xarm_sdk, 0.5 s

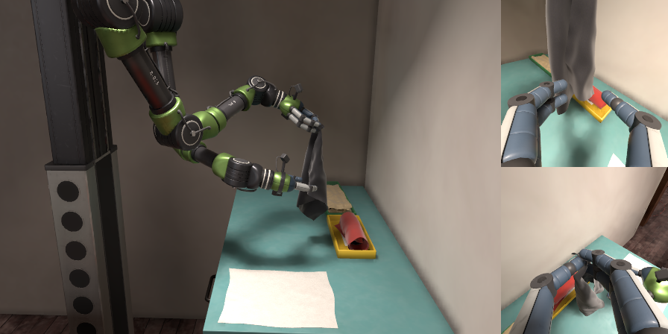R 592 130 1226, 68 -56 -47, -64 -77 0, 0, tips 0 -8 146, 12 1 146, -12 2 147. L 559 62 1049, 69 65 -31, 68 -73 0, 50, tips 0 34 145, 12 -33 147, -12 -33 147. Base. Camera 460 -1223 1491, -6 96 -28, 100 6 -1
right.set_servo_cartesian([591.6, 130.3, 1226.1, -180.0, -61.9, -39.6])
right.set_gripper_position(0)
right.move_thumb(0.0, -8.1, 145.8)
right.move_index(11.5, 1.4, 146.1)
right.move_middle(-11.5, 2.3, 146.9)
left.set_servo_cartesian([559.1, 62.3, 1049.3, 179.9, -72.0, 43.3])
left.set_gripper_position(336)
left.move_thumb(0.0, 34.1, 145.4)
left.move_index(11.5, -33.1, 147.0)
left.move_middle(-11.5, -32.7, 147.0)
base.move(0.0, 0.0, 0.0)

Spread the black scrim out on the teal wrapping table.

right.set_servo_cartesian([591.7, 130.5, 1226.1, -179.9, -61.8, -39.7])
right.move_thumb(0.0, 17.0, 131.4)
right.move_index(11.5, -16.2, 136.6)
right.move_middle(-11.5, -16.2, 137.4)
left.set_servo_cartesian([587.6, 88.2, 1034.4, 179.8, -72.0, 43.3])
left.set_gripper_position(337)
left.move_thumb(0.0, 34.5, 145.7)
left.move_index(11.5, -33.4, 147.0)
left.move_middle(-11.5, -32.5, 147.3)
